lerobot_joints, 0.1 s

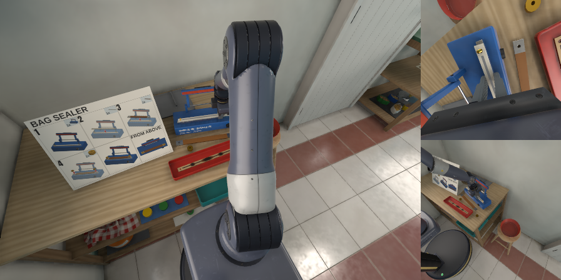R joints 16 45 85 1 40 -96, 557 -142 82, 18 -4 -98, -96 19 -18, 17. Torso joints 488. Base. Head -22 54. Camera 9 126 724, 54 -22 -81, -37 -93 0
{"j1.pos": 16.3, "j2.pos": 45.3, "j3.pos": 84.6, "j4.pos": 1.1, "j5.pos": 39.7, "j6.pos": -95.7, "grip.pos": 16, "t1.pos": 488.3, "forward.pos": 0.0, "left.pos": 0.0, "turn_left.pos": 0.0, "pan.pos": -21.7, "tilt.pos": 54.4}

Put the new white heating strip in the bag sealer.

{"j1.pos": 16.4, "j2.pos": 45.6, "j3.pos": 84.7, "j4.pos": 1.2, "j5.pos": 39.2, "j6.pos": -95.8, "grip.pos": 0, "t1.pos": 488.3, "forward.pos": 0.0, "left.pos": 0.0, "turn_left.pos": 0.0, "pan.pos": -21.7, "tilt.pos": 54.4}
